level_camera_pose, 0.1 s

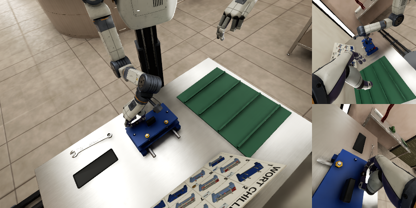R -159 662 362, 0 100 0, -89 0 -45, 7, tips 17 30 107, 19 61 109, 7 45 63, -9 42 56, -22 41 51. L 245 398 609, 0 100 0, 78 0 63, 70, tips 15 -5 125, 24 -89 125, 6 -89 125, -10 -40 66, -22 -40 59. Base. Camera 745, -9 82 57, 99 10 0
R460665341500600500411500455007t500500500i500500500m500500500r500500500l500500500 L561600402500600500578500563070t500500500i500500500m500500500r500500500l500500500 B500500500

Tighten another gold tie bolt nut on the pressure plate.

R460665340500600500425500433016t500493501i498507499m500499505r500498503l500500503 L561599402500600500578500563070m500499500
